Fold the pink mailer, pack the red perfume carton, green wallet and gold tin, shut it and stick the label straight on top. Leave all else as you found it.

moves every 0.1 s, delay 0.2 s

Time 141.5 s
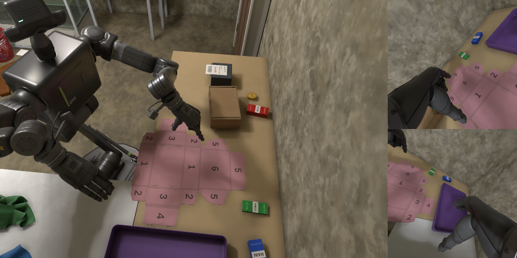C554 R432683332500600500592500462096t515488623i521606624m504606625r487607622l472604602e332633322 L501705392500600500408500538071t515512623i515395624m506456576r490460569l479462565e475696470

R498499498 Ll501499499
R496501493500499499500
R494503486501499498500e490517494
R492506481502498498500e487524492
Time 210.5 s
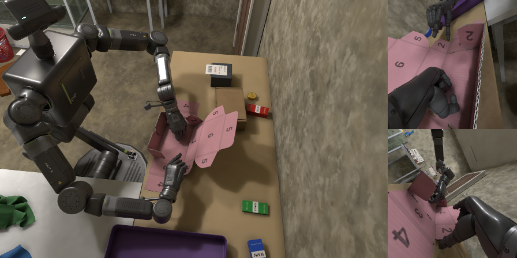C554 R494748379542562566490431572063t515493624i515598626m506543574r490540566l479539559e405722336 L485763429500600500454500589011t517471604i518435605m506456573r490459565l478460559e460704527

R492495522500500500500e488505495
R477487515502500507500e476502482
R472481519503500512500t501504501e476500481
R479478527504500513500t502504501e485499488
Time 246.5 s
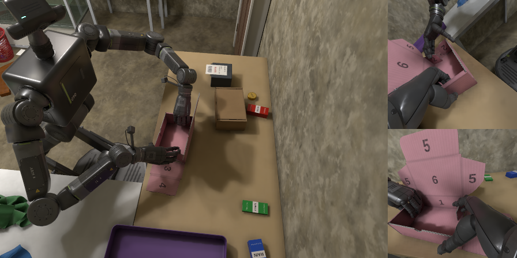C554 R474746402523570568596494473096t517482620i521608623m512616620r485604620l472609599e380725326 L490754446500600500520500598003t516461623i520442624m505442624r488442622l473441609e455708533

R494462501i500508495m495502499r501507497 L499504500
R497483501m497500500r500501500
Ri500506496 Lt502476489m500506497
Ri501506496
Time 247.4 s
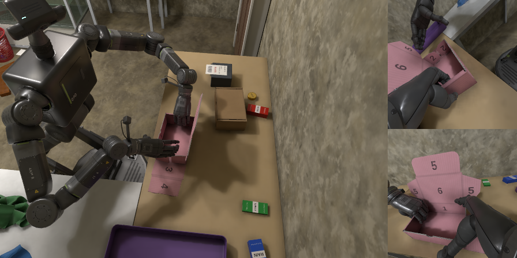C554 R473731402522569568596496472096t515476616i521618619m504620617r488620614l472616593e383720323 L490754445500600500520500598003t516461623i520442624m504442623r487443621l473441609e455708532

Rt502510506i495490504m501436477r501431484l504451511
Rt502510506i496492503m502443457r502432459l507428486
Rm503470463r502460453l505443459
Rt499504502m501492483r501489469l503475459
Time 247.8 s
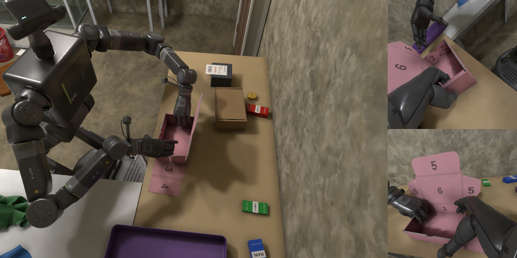C554 R473731402522569568596496472095t515481620i517609623m503573613r488581617l473596605e383720323 L490754445500600500520500598003t516461623i520442624m504442623r487443621l473441609e455708532

Rm500498493r501498491l500496477
Rt499501500r500500498l500500493
R501500501498497499500t499504501i500496501r500500497l501500497
R502501503493491496500t500510501i500490501 L499505500
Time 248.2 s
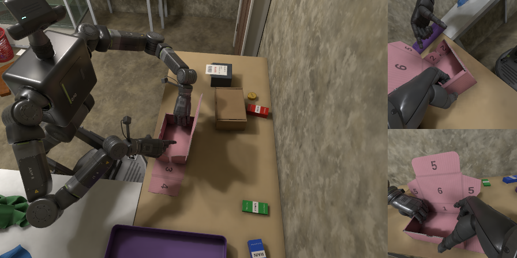C554 R473731402522569568596496472072t516488623i515604624m506544577r490541569l478539563e383720323 L490754445500600500520500598003t516461623i520442624m504442623r487443621l473441609e455708532

R503502506489484493500t500514501i500488500e510486494 L499506500t501477489
R503503507486481491500t500512501 Le500499500
R504502506486481491500i500491490
R503502506486481492500t500502497i501488483
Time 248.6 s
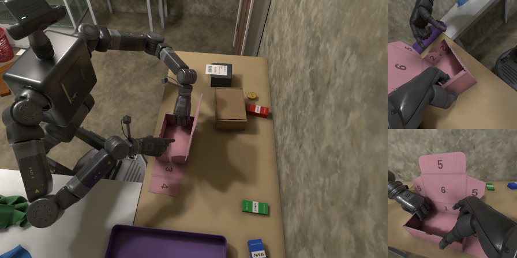C554 R473732403518574565598490484056t515497625i515593626m506543574r490540567l479539560e385718322 L490754445500600500520500598003t515461623i520442624m504442623r487443621l473441609e455708532

R503503507486480492500t500506492i501489484
R503503507486480491500t500511484i501491491
R503503507486480491500t500510484i501490498
R503502507486481491500t500510489i501488500
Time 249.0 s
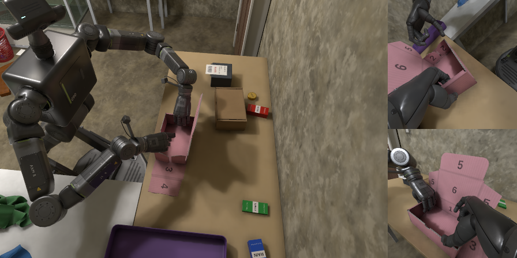C554 R474734405511584553597478514040t516506622i516578610m506543574r490540567l479539560e391712321 L490754445500600499520500598003t515461623i520442624m504442623r487443621l473441609e455707533

R503503507486481492500t501510496i501488500
R502503507486481492500t501511499i501489500
R502503507486481492500t502510500i501495500
R502503507485480491500t501507500i501496500
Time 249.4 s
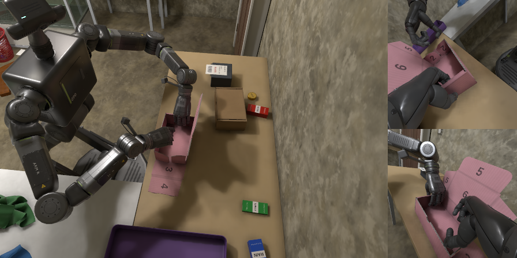C554 R475735408509592539586473543019t516520607i517565608m506543574r490540567l479539560e397707321 L490754445500600499520500598003t515461623i520442624m504442623r487443621l473441609e455707533

R502504507486480491500t500507500
R502504507486480491500t500507500
R501503507486481491500t500500498i500495498r500500499l500500499
R501503507486481491500t500497500i499499500
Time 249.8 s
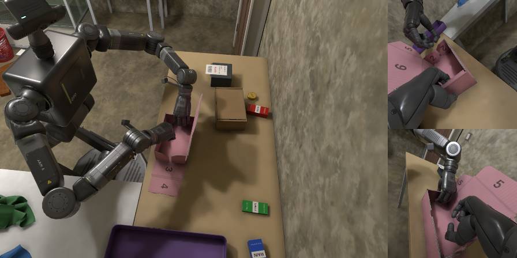C554 R476737410512597523568475569005t517531607i519559608m506543574r490540567l479539560e404704324 L490754445500600499520501598003t515461623i520442624m504442623r487443621l473441609e455707533

R501503507486481491500t500502500
R501504508486481491500t500503501i500501501
R501504509486482491500t500504500l500500501 Lt501477490i500511496m500506497r501506497
R501503511487483490500t501504497i501495497m500500499r500500499l501500500
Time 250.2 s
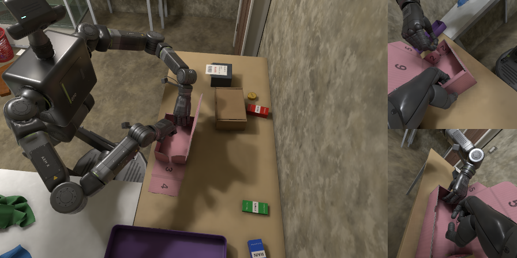C554 R477739412520598508544484588003t517532607i518557608m506543574r490540566l478539559e410701327 L490754445500600499520501598003t515461623i520442624m504442623r487443621l473441609e455707533

R499502516488486488500t500501500i500500499m500501500r501500500
R497500525491491485500i500501500
R496499533493496482500m500500501r500500501
R496499537495498481500l500500501
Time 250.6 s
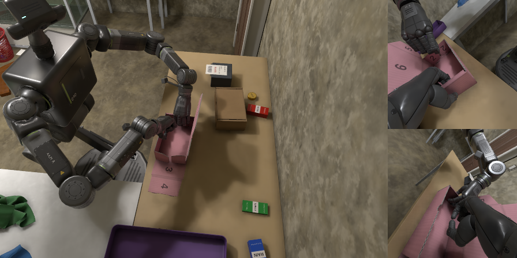C554 R478740415530595497523496597000t518537605i519555607m506543573r490540566l479539559e416699331 L490754445500600499520501598003t515461623i521442624m504442623r487443621l473441609e455707533

R496499537497499481500
R497501533498500484500e511517523
R499502529499500488500
R502505523
